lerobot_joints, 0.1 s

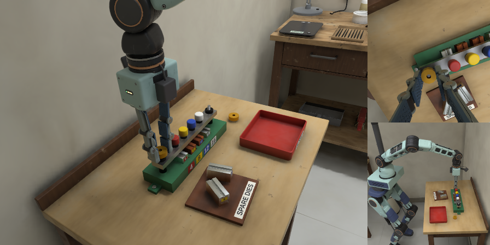R joints 14 55 44 78 -40 63 -156, 611 122 93, 0 -1 -100, 21 -98 1, 27. Torso joints 353. Base. Camera 200 350 465, 67 -48 -56, -62 -78 -7
{"j1.pos": 13.5, "j2.pos": 55.4, "j3.pos": 43.9, "j4.pos": 77.9, "j5.pos": -40.4, "j6.pos": 62.7, "j7.pos": -155.9, "grip.pos": 19, "t1.pos": 352.6, "forward.pos": 0.0, "left.pos": 0.0, "turn_left.pos": 0.0}

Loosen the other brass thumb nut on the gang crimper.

{"j1.pos": 13.5, "j2.pos": 55.1, "j3.pos": 44.0, "j4.pos": 77.9, "j5.pos": -40.3, "j6.pos": 62.9, "j7.pos": -155.7, "grip.pos": 0, "t1.pos": 352.9, "forward.pos": -0.2, "left.pos": 0.0, "turn_left.pos": 0.0}
